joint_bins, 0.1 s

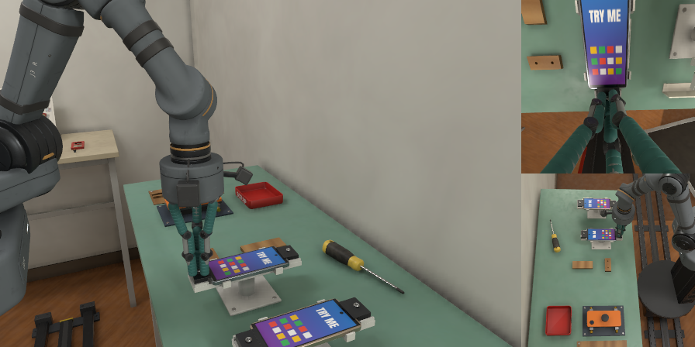R joints -44 78 21 125 -11 40 100, 413 -56 933, -1 0 -100, 59 -81 -1, 8. Torso joints 770. Base. Camera 241 -630 1307, 44 84 -33, 88 -47 -2

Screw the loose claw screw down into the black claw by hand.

126 130 129 126 128 129 172 0 128 128 128 128
